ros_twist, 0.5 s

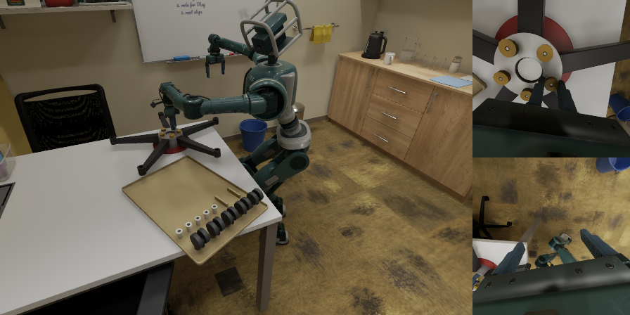R 368 -401 233, 1 0 -100, -70 -72 -1, 110. L 534 66 86, 0 0 -100, 8 -100 0, 25. Base. Camera 84 1297 733, 8 -83 -56, -100 -9 -1

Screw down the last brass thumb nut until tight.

right_twist: {linear: {x: 0.000, y: 0.000, z: 0.000}, angular: {x: 0.00, y: 0.00, z: 0.00}}
right_gripper: {position: 0.110}
left_twist: {linear: {x: -0.001, y: 0.000, z: 0.000}, angular: {x: 0.01, y: 0.00, z: -2.23}}
left_gripper: {position: 0.020}
cmd_vel: {linear: {x: 0.000, y: 0.000}, angular: {z: 0.000}}
